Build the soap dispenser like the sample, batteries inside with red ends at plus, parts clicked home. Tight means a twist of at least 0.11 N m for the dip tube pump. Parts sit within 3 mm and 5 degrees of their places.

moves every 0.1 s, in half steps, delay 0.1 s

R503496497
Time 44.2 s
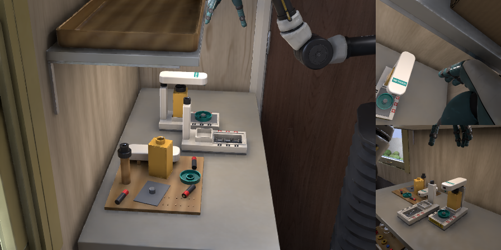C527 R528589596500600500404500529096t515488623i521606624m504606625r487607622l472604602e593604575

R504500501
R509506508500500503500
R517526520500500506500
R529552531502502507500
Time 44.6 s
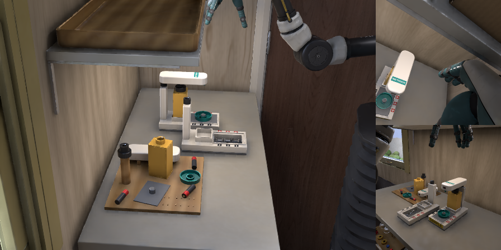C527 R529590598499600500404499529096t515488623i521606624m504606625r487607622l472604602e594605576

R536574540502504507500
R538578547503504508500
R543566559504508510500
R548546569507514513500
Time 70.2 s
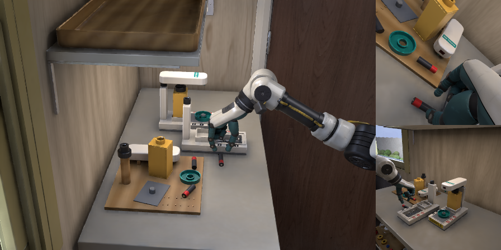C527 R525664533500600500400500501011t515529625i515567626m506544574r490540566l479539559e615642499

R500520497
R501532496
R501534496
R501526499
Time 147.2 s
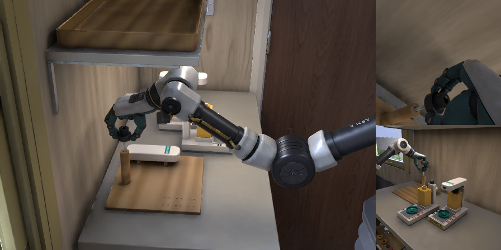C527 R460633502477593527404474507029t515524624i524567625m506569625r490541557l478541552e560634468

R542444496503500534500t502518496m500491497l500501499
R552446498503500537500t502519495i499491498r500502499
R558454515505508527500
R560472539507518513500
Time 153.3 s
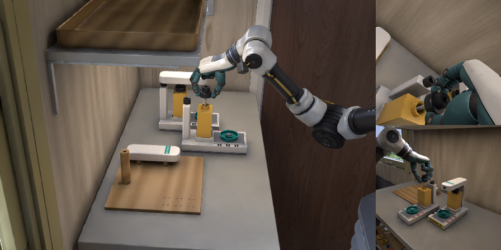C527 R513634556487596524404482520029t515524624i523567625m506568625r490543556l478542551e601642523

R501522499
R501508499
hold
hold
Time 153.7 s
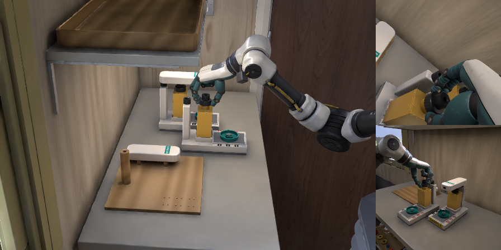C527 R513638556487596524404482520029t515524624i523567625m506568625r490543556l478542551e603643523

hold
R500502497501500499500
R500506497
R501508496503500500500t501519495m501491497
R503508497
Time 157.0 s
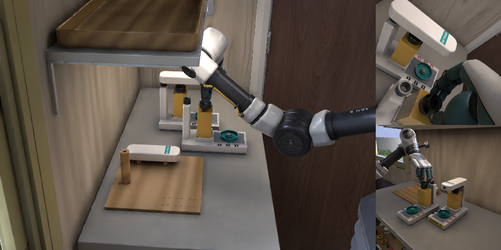C527 R513636557500600500515500599016t513530624i523562625m506561625r491541559l479539554e567632499

hold
hold
R499496499499494499500t502507498i500498499m500497499
R499496499499480499500t499500500i500499500m500501500r501500501l500499501
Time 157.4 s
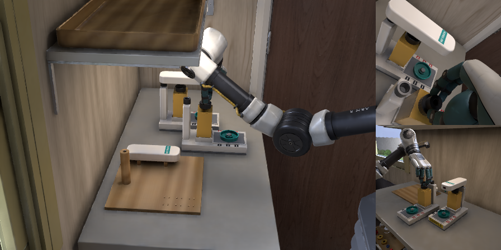C527 R513636557500600500514500599017t513530624i523562625m506561625r490541558l479540552e567632499

R499496499500442500500t499498500i500502500m500502500
R500496497500402500500t500497500i500504500m500504500
R501496499500384500500
R503494497500384500500i500501500
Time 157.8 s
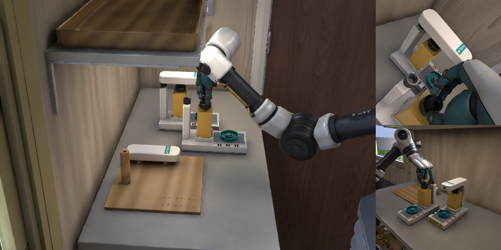C527 R513636557500600500467500594023t513526624i523565625m506564625r491541559l478539553e573637503

R501494496500386500500
R501496496500386500500
R501496496500384500500t501500500i500501500m500502500r499499502l501500502
R501494496497384500500i500502501l500500502
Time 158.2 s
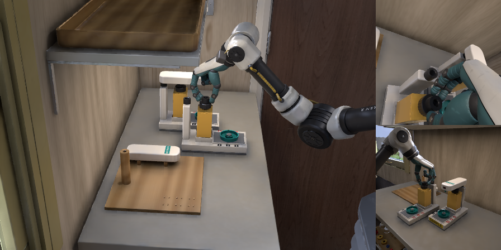C527 R513636557501600501405500531024t513526624i523565625m506565625r491541559l479539554e592636522

R501494496497386500500l500501504
R500494497499390501500t501500500r500500502l500500503
R500494497497402503500t501505500i500495500m500496500r500500506l501500504
R501494496497436503500r500500505
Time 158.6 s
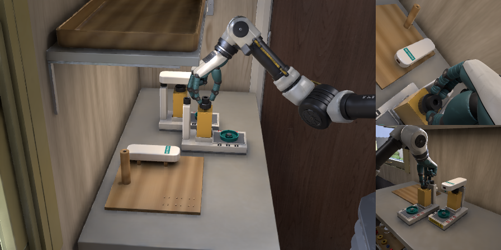C527 R513635557501600501407501463026t514526624i523567626m506567625r490540562l478540557e590627527

R503496494499472501500t501505500i500494500m500495500
R503496497501506501500t501500500i500495500m500495500
R503496497501534499500i500499500m500495500
R504498499501568499500t500500499m500495500
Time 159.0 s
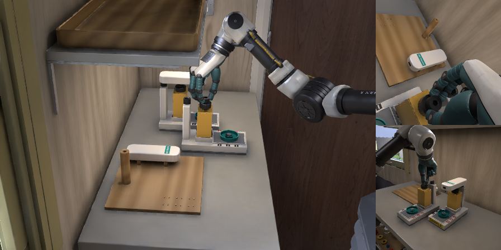C527 R513635557500600500413500450019t515527625i524561626m506561625r490540566l479539560e586622526

R503498500500592500500t500507499i500496499m500499499
R503498497501606501500t501512497i499494498m500497497r500500498l500500498
R503498497500612500500t501516496i499492497m500495496r500500497
R501498499500612500500t502514496m500494497l501500497
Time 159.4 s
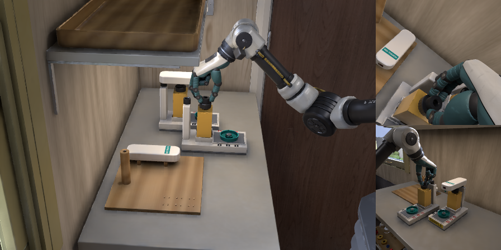C527 R513635557500600500401500514017t514529624i524561626m506561625r490540565l479539559e594632526

R501496499500612500500r500500497
R501496499500612500500i498493498m500494498r500500497l501500498
R501496499501614499500l500500498
R501496499501616499500r500500497l500500498
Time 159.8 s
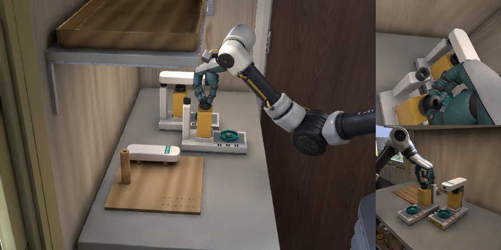C527 R513636557499600499442500582016t514529624i524560625m506560625r490540561l479540556e583639512

R500496497501618499500
R501496496501598499500r500501497l500501498
R501496496501554499500
hold
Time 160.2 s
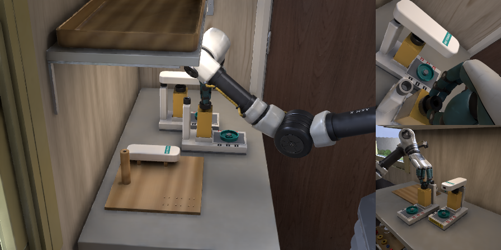C527 R513636557499600500514500599016t514529624i524560625m506560625r490541558l479540553e567632499

Rt504514497r500501498l500501498
hold
Rt503511497i499494498m500495498
R500496497499494499500t501504499i500498499m500498499r500500501l500500501
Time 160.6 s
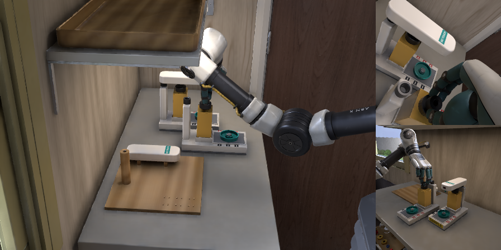C527 R513636557500600500515500599016t515529625i524560625m506560625r490541556l478541551e567632499

R500496497500484500500t499499500i500501500m500501500r500499501
R500496497500446500500t499497500i500503500m500503500
R501496499500406500500t499496500i500504500m500504500l500499501
R501496499500388500500
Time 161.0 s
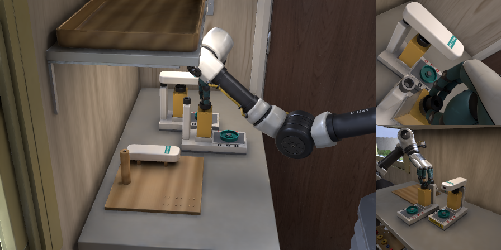C527 R513636557500600500488500599021t514527625i524563625m506563625r491541557l478541552e570634500

R503496497500386500500t500498500i500503500m500503500r500500501
R503496497500386500500t501501500i500503500r500500502l501500502
R503494497499388501500m500502500r499501505l500500503
R501494496499386501500r500500504l500500503
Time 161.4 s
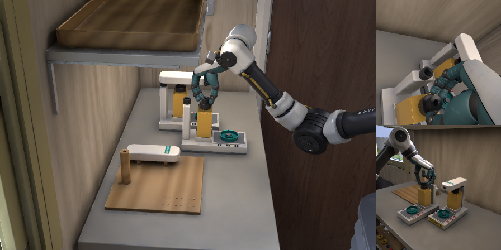C527 R513636557501600501414501551026t514526625i524567625m506567625r490541560l478540555e588638518

R501494496499384501500l500500503
R501496499499386501500r500500502
R501494499497392503500r500500502
R503494497497402503500t500506500i500495500m500495500r500500504l501499502
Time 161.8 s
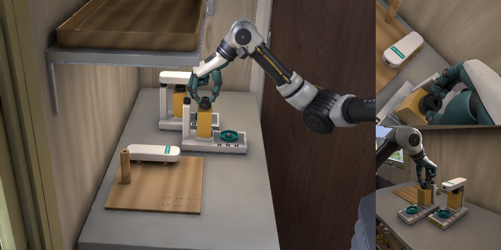C527 R513636557501600501402501482026t515526624i524568625m506567625r490541563l478540557e593631526

R501494496499432501500
R501496496500468500500i500494500m500495500
R503496497500502500500t500500499i500494500m500495500
R501496499500532500500t500500499i500494500m500495500
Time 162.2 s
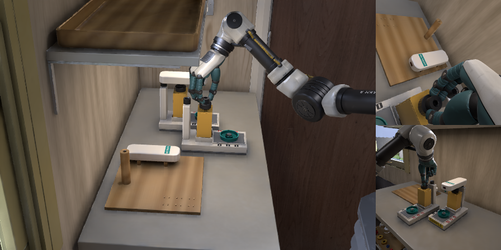C527 R513635557500600500415500447019t515528625i524561626m507562625r490540566l479539559e586622526

R503498500501564499500t500504499i499499499m500499499
R504498499501590499500t501510498i499498498m500499498r500500499
R504498499501606501500t502515497i499496498m499497498r500500497l500500497
R501496499501612501500t502516496i499493498m499494498
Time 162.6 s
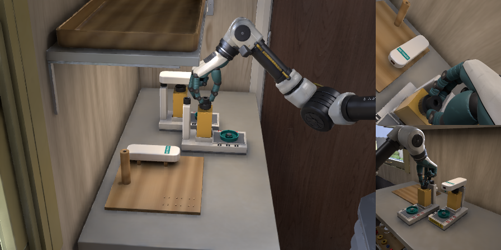C527 R513636557501600500400501491017t514529624i524561625m507562625r490540566l479539559e592629527

R500496497500614500500t502514496r500500497l501500497
R499498499500614500500i498492498r500500497l501501498
R500498497500614500500l501501498
R501496499501614499500i498494498r499500497l500500498
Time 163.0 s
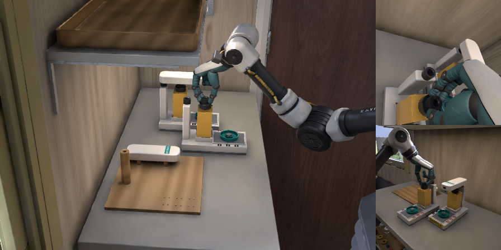C527 R513636557499600500432500574016t514529624i524560625m506560625r491540561l479540555e584640513

R501498499500616497500r499500497l500500498
R501498499500618497500
R503496497501602499500t503515496r500501497l500501498
R501496496501558499500
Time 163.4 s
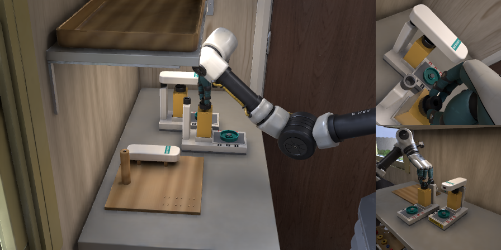C527 R513636557499600500498500600016t514529624i524560625m506560625r490540559l479540553e572636502

R501496496501520499500
Rr500501499l500501499
hold
Rt502512497i499495498m500496498
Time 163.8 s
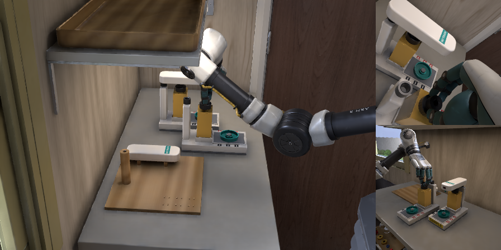C527 R513636557500600501514499599016t514530624i524560625m506561625r490542557l478542551e567632499

R501496499499496499500t501505499i500498499m500498499
R501496499500488500500t500499500i500501500m500501500r500499500l500499501
R501496499500452500500t500497500i500503500m500503500
R501498499500408500500t500496500i500505500m500505500
R501496499500386500500
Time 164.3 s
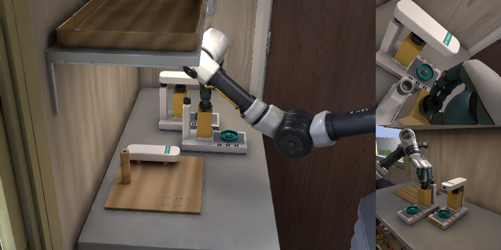C527 R513636557500600500500500600020t514528625i524562625m506562625r490541557l478541552e569634500

R503494497500384500500t500498500i500502500
R501494496499388501500t501500500i500502500m500502500r500500503l500500502
R501496496499386501500t501501500r500499504l500500503
R501496496499388501500r500500507l501499503
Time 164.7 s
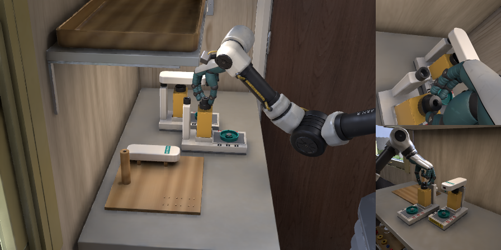C527 R513636557501600500427500569026t514525625i524566625m506566625r490541557l478541552e585639514

R501494496499388501500r500500505l501498504
R501494496499390501500r500500504
R500494497499392501500l501499503
R501496499499398501500t500504500i500497500m501497500r500500502l500500503
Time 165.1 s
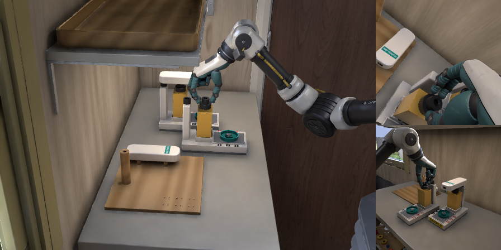C527 R513636557501600501400501496026t515526625i524567625m506567625r490540564l479539557e593631526

R501496496499424501500t500506500i500496500m501495500
R503494494499460501500t500506500i500496500
R504494496500496500500t500500499i500495500m500495500
R503496497500526500500t500500499i500496500m500495500
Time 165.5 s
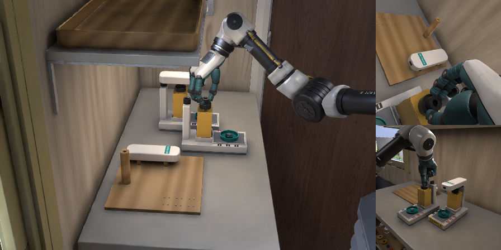C527 R513636557500600500417500445020t515528625i524563625m507563625r490540566l478539560e586622526

R501498499500558500500i500495500m499500500
R503498500500586500500t500508499i499500500m500499499r500500499l500500499
R504498499500602500500t501513497i499499499m500497498r500500497l501500498
R501498499500610500500t502516496i499496498m500494497l501500497
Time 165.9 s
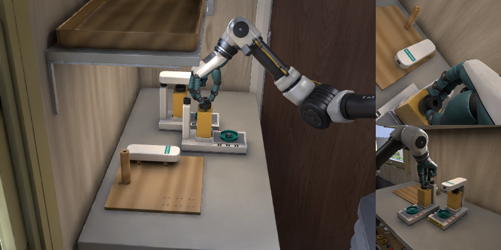C527 R513636557500600500401500488018t514529624i524562626m506562625r490540566l478539559e594631527

R500498497500614500500t502513496i499494497r500500497
R500496497500614500500t502512497r500500497l501500497
R499496499501612499500r500500497
R499496499501614499500t502513497i499495499r500500497l501500498
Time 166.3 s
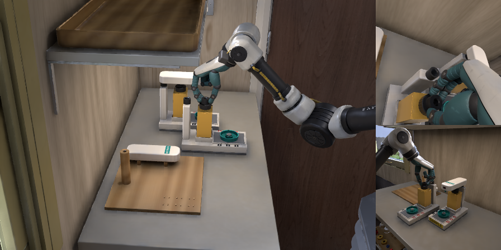C527 R513636557500600499417500555016t515530624i524561625m507561625r490540562l479539557e589639518

R500496497501616499500r500500497l500500498
R501496499501618499500
R501496499501608499500t502514496r500501497l500501498
R500496497501568499500
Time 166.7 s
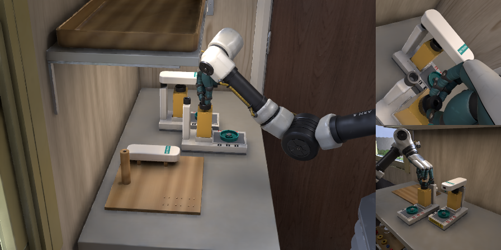C527 R513636557499600499484500599016t515529625i524561625m507561625r491540559l479539554e573637502

R500496497501526499500
Rt504514496r499501499l500501499
hold
Rt504513496
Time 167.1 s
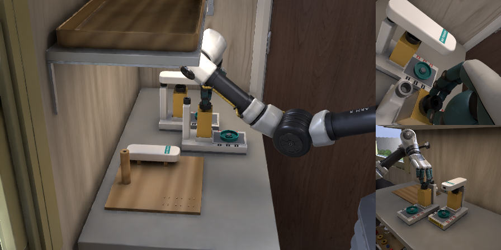C527 R513636557500600501515499599016t514530624i524561625m506561625r490541557l479541552e567632498

R501496499499494499500t501506498i499498499m500498499
R501496499499488499500t499500500i500501500m500501500r501500500
R501496499499458499500t499498500i500502500m500503500
R500496497499416499500t500496500i500504500m500504500
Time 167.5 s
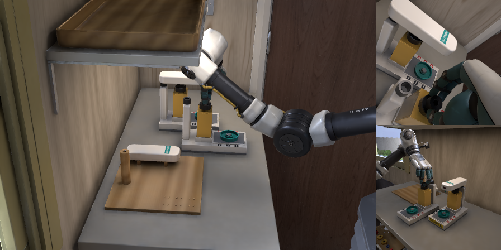C527 R513636557500600500512500599018t514529624i524561625m506562625r490541557l479541552e568633499

R501496499500390500500t500497500
R503496497500384500500m500502500l500499501
R501496496500384500500i500502500m500502500r499499502
R500496494499386501500t500501500r499499504l500499503
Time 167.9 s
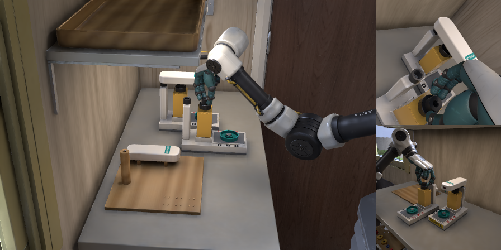C527 R513636557501600500438500579025t514525624i524565625m507566625r491541557l479540552e584640513

R500494494499388501500t501501500
R501494496499386501500r500500506l500499505
R501496496497386500500
R501496496497392500500r500500504l501500504
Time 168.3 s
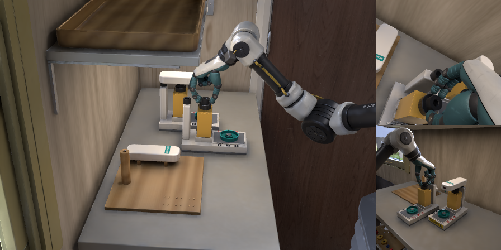C527 R513636557501600501400501510026t515526624i524567625m507567625r490540563l478539557e593632526

R500494497499394501500t500502500r500500502
R501494496499418504500t500505500i500497501m500496501
R501494496499452501500t500505500r500500501
R503496497500490500500t500501500i500495500m500495500
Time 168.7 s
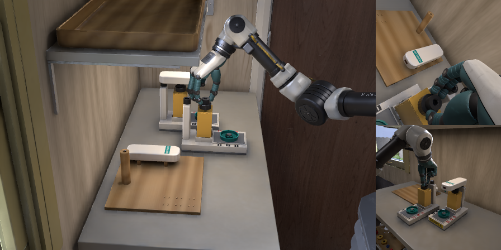C527 R513636557500600500415500448023t515528625i524565626m507565625r490540566l479539559e586622526

R503496497500518500500i500493500m500494500
R503496497500552500500i500494500m500494500
R501496499500582500500t500503499i500499499m500499499
R504498499500600500500t501509498i499498498m499498498r500500499l500500499
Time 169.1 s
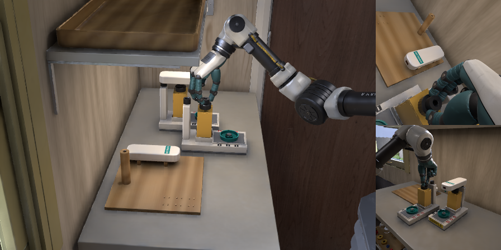C527 R512636557500600500406500467018t514527625i524560626m507560626r490540566l479539559e592628527

R504498499501610501500t502514496i499497498m499496497r500500497l500500497
R500496497501614501500t502514496i498494498m499494497
R500496497500612500500i498493498r500500497
R500496497500612500500t502512497r500500497l501501498
